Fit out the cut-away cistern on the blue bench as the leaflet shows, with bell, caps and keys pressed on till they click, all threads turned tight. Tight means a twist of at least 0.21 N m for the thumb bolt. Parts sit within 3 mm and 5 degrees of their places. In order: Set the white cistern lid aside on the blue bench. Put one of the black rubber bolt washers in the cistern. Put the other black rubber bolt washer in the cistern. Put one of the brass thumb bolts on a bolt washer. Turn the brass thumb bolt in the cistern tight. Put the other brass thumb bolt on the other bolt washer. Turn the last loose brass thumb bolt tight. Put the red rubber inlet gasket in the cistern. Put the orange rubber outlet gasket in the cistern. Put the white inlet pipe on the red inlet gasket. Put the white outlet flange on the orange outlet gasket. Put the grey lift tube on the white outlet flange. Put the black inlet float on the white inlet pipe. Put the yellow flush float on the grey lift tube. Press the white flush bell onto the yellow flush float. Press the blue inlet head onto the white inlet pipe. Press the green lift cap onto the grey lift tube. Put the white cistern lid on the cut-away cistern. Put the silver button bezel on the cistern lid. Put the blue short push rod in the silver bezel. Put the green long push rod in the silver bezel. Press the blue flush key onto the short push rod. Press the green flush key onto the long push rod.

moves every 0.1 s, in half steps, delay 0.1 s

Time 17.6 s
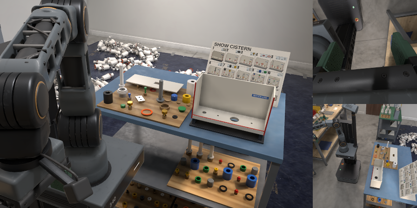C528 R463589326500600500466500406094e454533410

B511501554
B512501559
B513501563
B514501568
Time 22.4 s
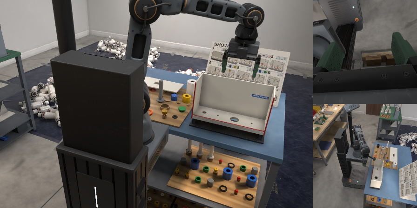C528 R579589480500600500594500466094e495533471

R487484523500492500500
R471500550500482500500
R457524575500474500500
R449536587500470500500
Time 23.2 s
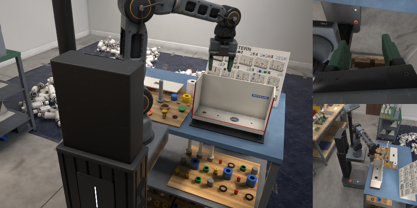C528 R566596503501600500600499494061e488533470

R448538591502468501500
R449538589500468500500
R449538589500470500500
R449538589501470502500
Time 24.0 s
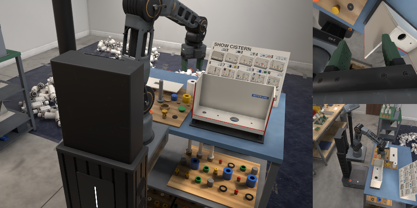C528 R544611541500600500592500539061e493534478

R451540590500468500500
R450540592500468500500
R450538592502468501500
R450538592502468501500
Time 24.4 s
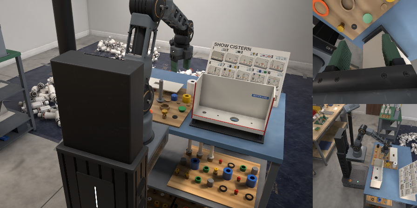C528 R533620560500600499581500558061e497536490

R450538592502470501500
R449538594502470501500
R450538592502468501500
R450540592500468500500
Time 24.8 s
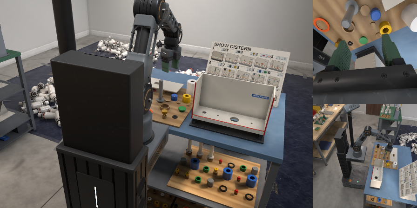C528 R522627578500600500566500575061e498542505

R451542590500468500500
R454554585502468501500
R460566574502468501500
R469582556502480501500
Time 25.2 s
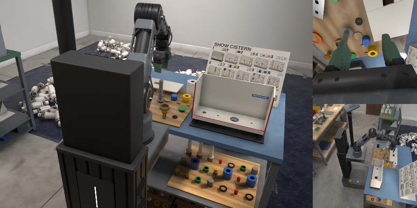C528 R512636597500600500547500588061e496552520

R480592540502492501500
R490582520
R498560508
R502530501
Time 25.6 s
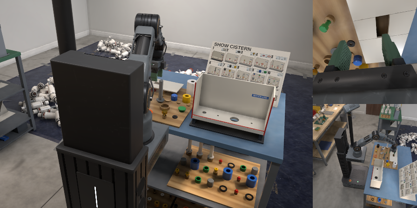C528 R506654605500600500539500592061e495563531

R502512501
R502502501500500500500
hold
R500502500
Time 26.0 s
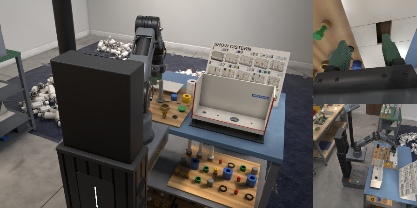C528 R507658605500600500539500592061e496565532

R499510502
R499520504
R499526504
R499526502
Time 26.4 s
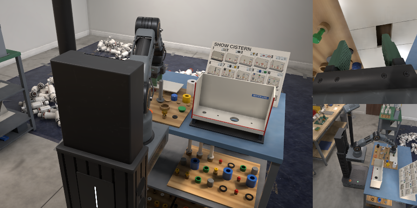C528 R506660606500600500539500592061e496566533

R500526500
R502524499
R502514501
R500504500
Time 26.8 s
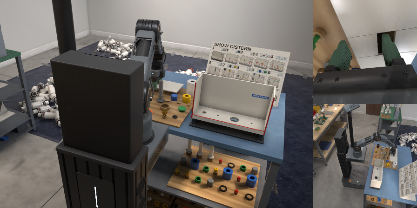C528 R507666606500600500539500592061e496569535

hold
R500500500500500500474
R500500500
hold
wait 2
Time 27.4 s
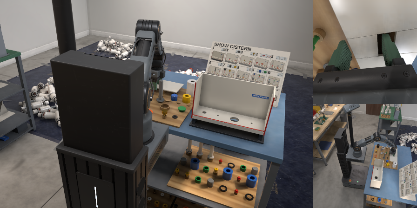C528 R506666606500600500539500592061e496569535

hold
hold
hold
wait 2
R500478500
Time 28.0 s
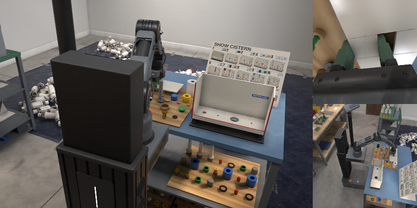C528 R506666606500600500539500592046e496569535

R502454501
R502420501
R509404497
R538414484
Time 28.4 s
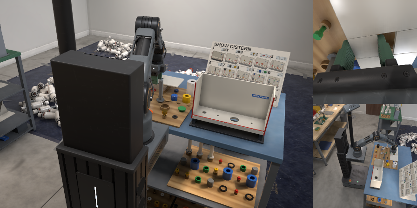C528 R507655606500600500539500592046e496566533

R567444470
R589474461
R596492457
R598502456
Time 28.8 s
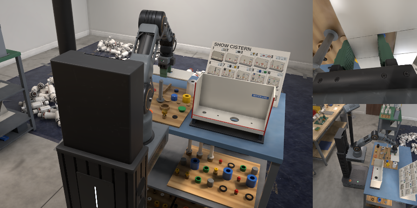C528 R521645599500600500539500592046e500558526

R598502456
R600502457
R600502457500500500500
R598502456
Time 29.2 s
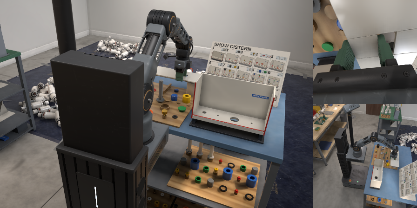C528 R542645590500600500539500592046e509557522

R598502456
R600502457
R600502457
R598502458
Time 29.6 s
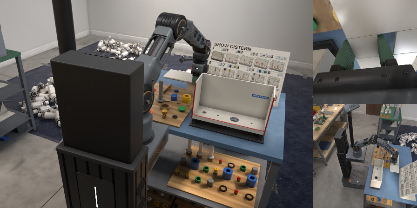C528 R563646581500600500539501592046e519559519

R598502458
R600502459
R601502455
R598502456
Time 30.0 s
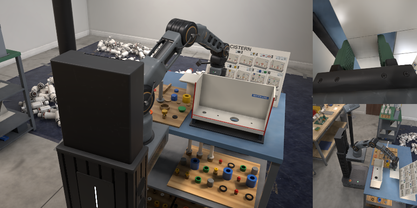C528 R584647572500600500538501592046e529564516

R598504458
R593514461
R582528464
R555546477
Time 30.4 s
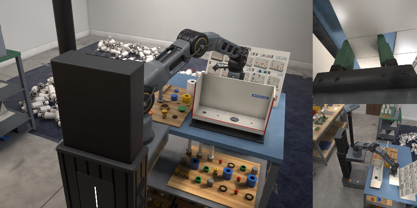C528 R604649564500600500539501592046e539573513

R529562488
R509570497
R502568499
R500556500
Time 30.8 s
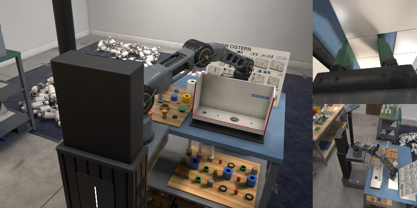C528 R610662561500600499539501592046e545583513

R499542502
R498532501
R498528499
R500516500
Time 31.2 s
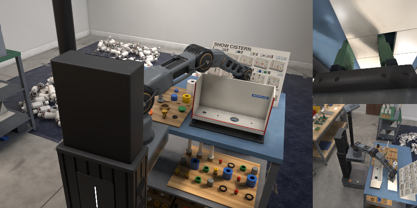C528 R610672561500600499539501592046e547589514

hold
R500500500
hold
R498500499500500500510
R498500499500500500509
R500496500
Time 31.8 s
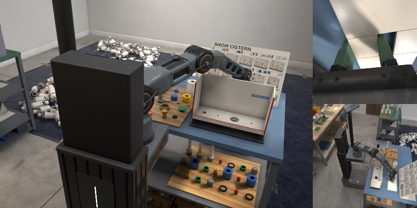C528 R610673561500600500539500592046e547590515

R500478500
R495456503500502500500
R477450514500514500500
R456456529500528500500
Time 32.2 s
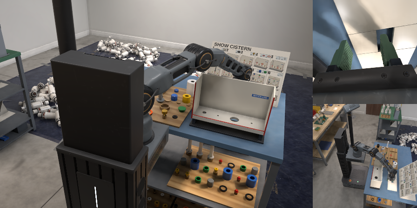C528 R610669561500600500539500592055e546587514

R441462539500536500500
R436464541500538500500
R436468541500538500500
R436468541500538500500
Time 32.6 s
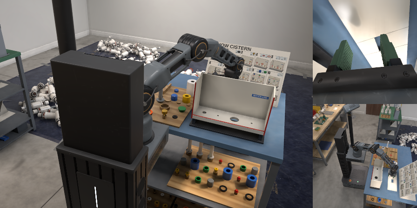C528 R599660568501600500559500581055e540577516

R436468540499538502500
R436468541499538502500
R436470540500538500500
R435472537500538500487
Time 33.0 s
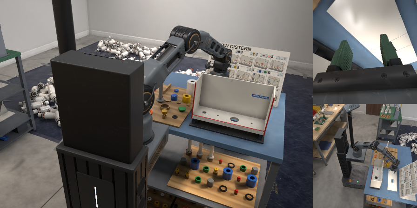C528 R585654577500600500579500561055e532571519

R431474530500538500500
R432480526500538500500
R431484521500538500500
R430488519500538500500
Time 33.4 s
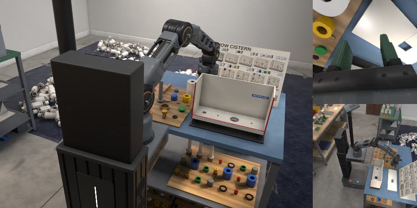C528 R571648584501600500593499537055e524565521

R428490512500538500500
R427494508500538500500
R428496504499538502500
R426498503501538502500
